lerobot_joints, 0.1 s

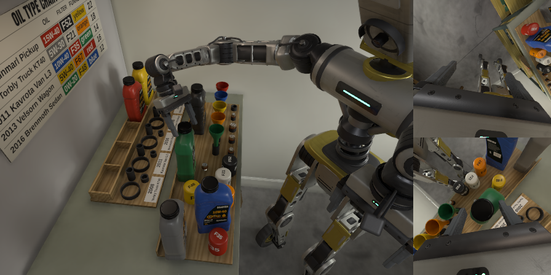R joints 51 65 -43 88 -76 99 -85, 420 -328 225, -13 48 -87, 96 27 0, 73. L joints 108 59 -83 124 -69 103 -112, 333 216 354, 0 0 -100, 0 -100 0, 110. Torso joints 482. Base. Camera 690 278 812, -36 -62 -69, -86 50 0
{"right_j1.pos": 51.2, "right_j2.pos": 64.5, "right_j3.pos": -42.5, "right_j4.pos": 88.2, "right_j5.pos": -76.0, "right_j6.pos": 99.2, "right_j7.pos": -85.0, "right_grip.pos": 66, "left_j1.pos": 108.1, "left_j2.pos": 59.2, "left_j3.pos": -83.0, "left_j4.pos": 124.0, "left_j5.pos": -69.2, "left_j6.pos": 103.1, "left_j7.pos": -112.1, "left_grip.pos": 100, "t1.pos": 481.7, "forward.pos": 0.0, "left.pos": 0.0, "turn_left.pos": 0.0}

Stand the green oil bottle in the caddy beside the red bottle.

{"right_j1.pos": 51.2, "right_j2.pos": 64.6, "right_j3.pos": -42.5, "right_j4.pos": 88.2, "right_j5.pos": -76.0, "right_j6.pos": 99.2, "right_j7.pos": -84.9, "right_grip.pos": 30, "left_j1.pos": 108.1, "left_j2.pos": 59.1, "left_j3.pos": -83.0, "left_j4.pos": 124.0, "left_j5.pos": -69.2, "left_j6.pos": 103.1, "left_j7.pos": -112.1, "left_grip.pos": 100, "t1.pos": 481.7, "forward.pos": 0.0, "left.pos": 0.0, "turn_left.pos": 0.0}
